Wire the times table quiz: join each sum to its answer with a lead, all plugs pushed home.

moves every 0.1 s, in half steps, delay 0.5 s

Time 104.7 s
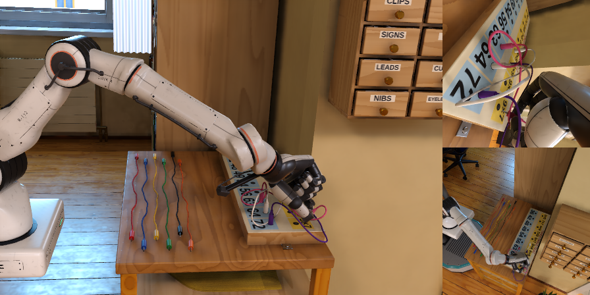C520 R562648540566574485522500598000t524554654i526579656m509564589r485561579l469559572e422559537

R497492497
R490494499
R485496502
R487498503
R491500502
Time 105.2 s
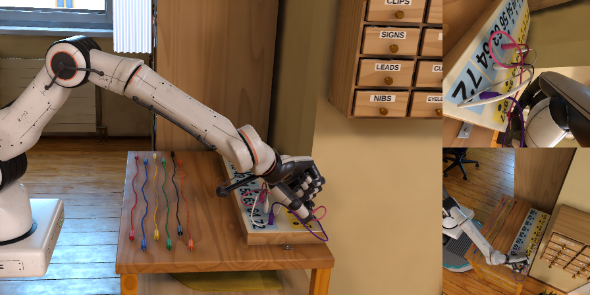C520 R562648540566574485522500598000t524554654i526579656m509564589r485561579l469559572e422559537

R491506502
R491506502
R489502501
R487496501t502511495i502489494
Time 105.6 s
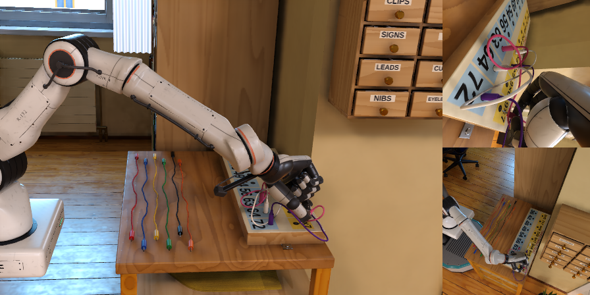C520 R560647540566574485522500598000t524554654i526579656m509564589r485561579l469559572e421558537

R483496502t502509496i502490495
R478498505t501511495i502489494
R476500506t502513494i503487493
R478504505i503486493
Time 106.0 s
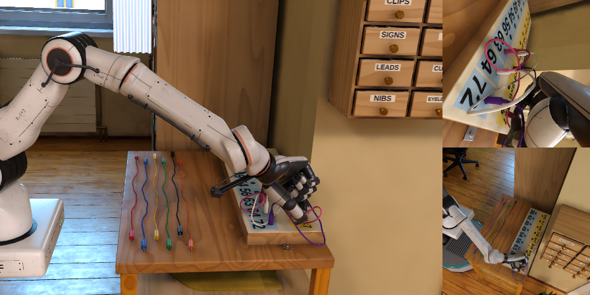C520 R558648540566574485522500598000t524554654i526579657m509564589r485561579l469559572e419557537

R490506499
R497508497
R499508498
R498508499
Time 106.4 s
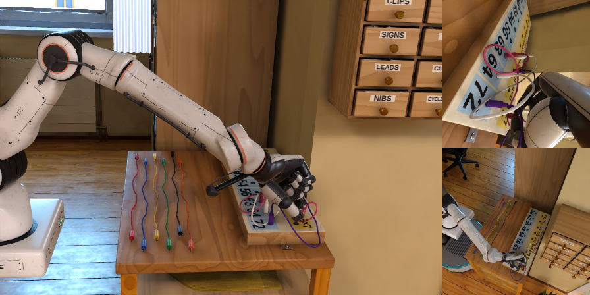C520 R555647540566573485522500598000t524554654i526579657m509564589r485561579l469559572e417555538

hold
hold
hold
R494504498t503515493i502484491
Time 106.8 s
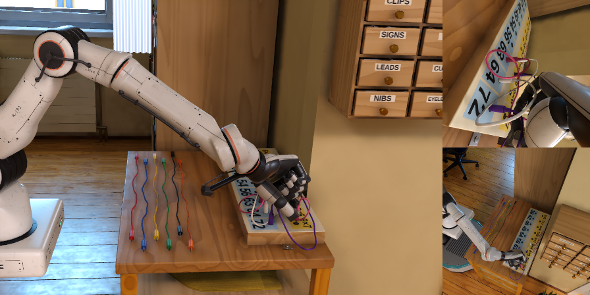C520 R553648541566573485522500598000t523554654i527580658m509564589r485561579l469559572e416554538

R492502498t503516492i502483490
R499504498
R505506497
R502506499
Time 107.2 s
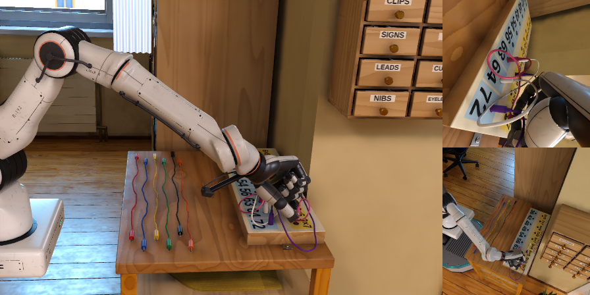C520 R553649541566574485522500598000t523554654i527580658m509564589r485561579l469559572e416554538

R496508499
hold
hold
hold
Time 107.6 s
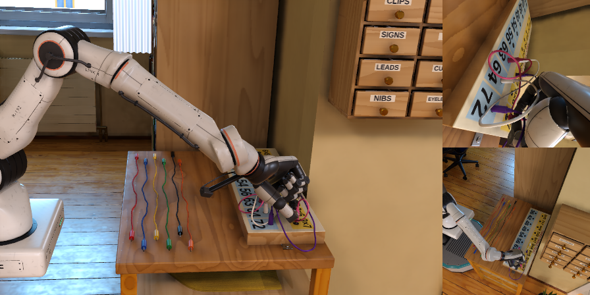C520 R553649541566574485522500598000t523554654i526580658m509564589r485561579l469559572e416554538

R498506499t504515493i503484491m500499502r500500501
R500504500t503507496i502492494m500498507r501497504l500500504
Rt502499499i500501498m500498512r500499507l501498506
R498502499t502496500i500504499m500499513r500498508l501497510
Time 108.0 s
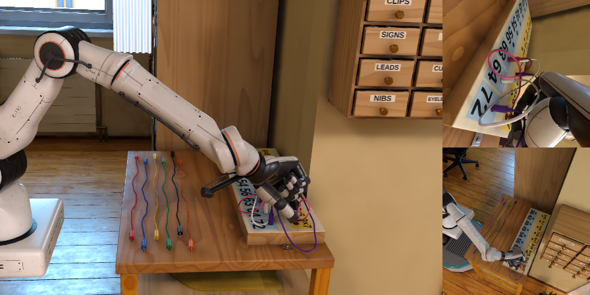C520 R553649541566573485522500598000t523554654i526580658m509564589r485561579l469559572e416554538

R498500499t501495501i499504500
R498494499t501496501m499499504r500500503
Rt500498501m499500502r500500503l501500502
R500490500t500500501r500500503l501499502
R504478501t500501500r500500503
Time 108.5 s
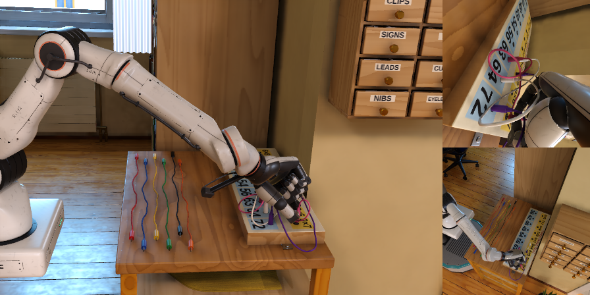C520 R553649541566574485522500598000t523554654i526580657m509562595r486559583l469559576e416555538

R506464500t500504500i501497500r500499503
R504470501t500506500i501495500m500500501
Rt500505500
Rt500504500i500495500
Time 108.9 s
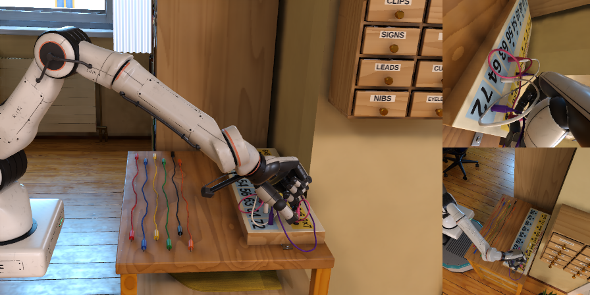C520 R553649541566574485522500598002t525549655i525584657m509561604r486559590l469556583e416554538

R500500500t500503500i500495500
R498502499t500503500i500495500
R498504499t500500499i500499499
R499512498t501504497i501495497m500500498r500500498l500501498
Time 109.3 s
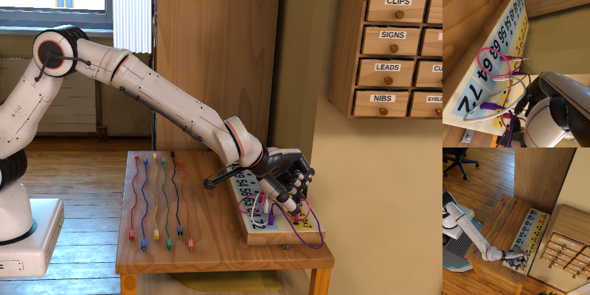C520 R554644541566574485522500598000t525552655i526582657m509562605r486557593l470555585e415554539

R499522498m500501497r500500497l500501497
R499526496m500500496r500500496l501501497
R500530494t501504499m500500496l501500497
R500530494r500501498
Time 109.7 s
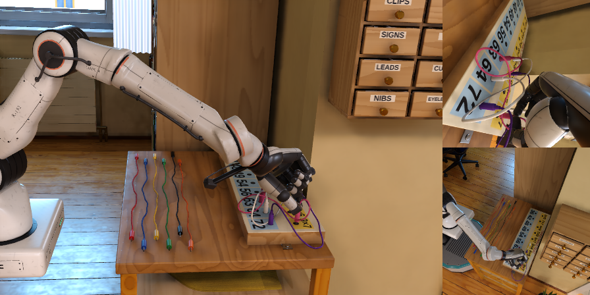C520 R554644541566574485522500598000t524556655i526578658m509561605r486557594l470555585e415554539

R497532495
R495534495
hold
R500520494
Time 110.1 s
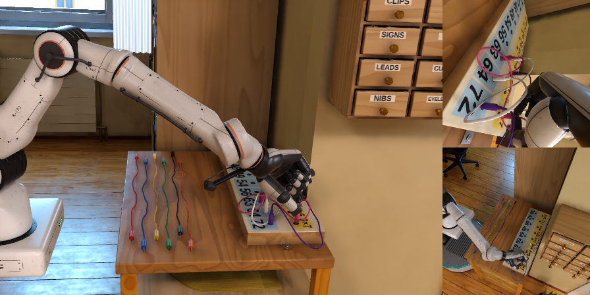C520 R555645541566573485522500598000t524556654i526578656m509562602r486557591l470556582e416554538

Rt503504500i501492497m500500499r500500499l500501499
R498510499
R499502504t504505500i502491496m500500497r500501498l500501498
R499500504
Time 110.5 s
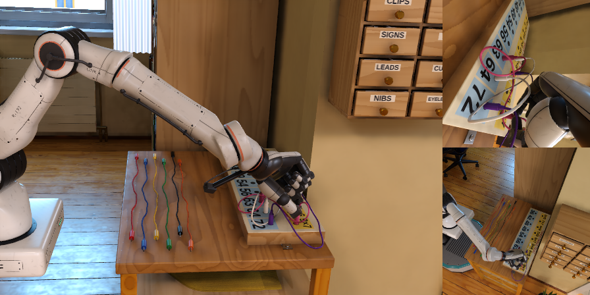C520 R554646541566574485522500598000t522557653i526579657m509562600r486558589l470556580e417555538

Rt504507498i502491495m500501497r499501497l500500498
hold
R498504501t503508497i501490494m500501498r500500498l501500498
Rm500500499
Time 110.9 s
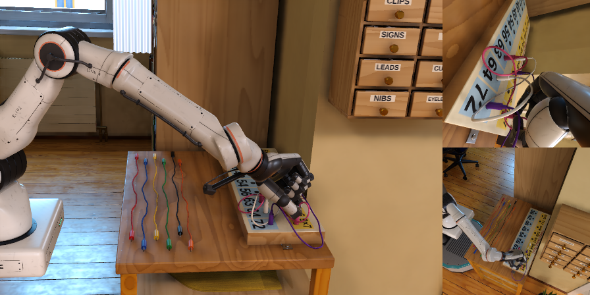C520 R554646541566574485522500598000t521557653i526579658m509562599r486558588l470557580e416555538

R498500499t503505499i501494496m500499502r500500501l501500501
R501498498t502498500i500501497m500498505r499500504l501498504
Rt502493501i499506499m500500505r500500506l501497505
R496496499t501492501i499506499m500500503r500501505l501498504
R487482503t501493502i499505501m500500503r500500503l500500503
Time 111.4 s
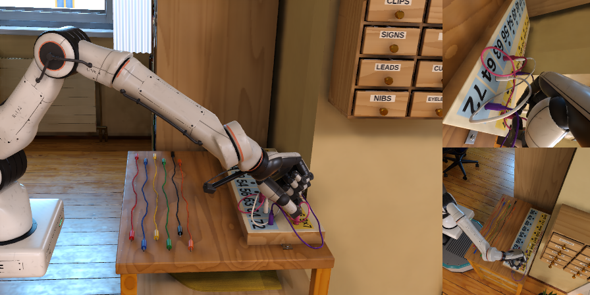C520 R554646541566574485522500598000t522556653i526578658m509563595r486559585l469557577e416554538

R476464506t501497501m500500503r500500502l500500502
R465446507506504502500m499500503r500499502l500500502
R463434509511508507500t500501500m499500503l500501502
R469428507521514516500i500499500m500500503r500499501
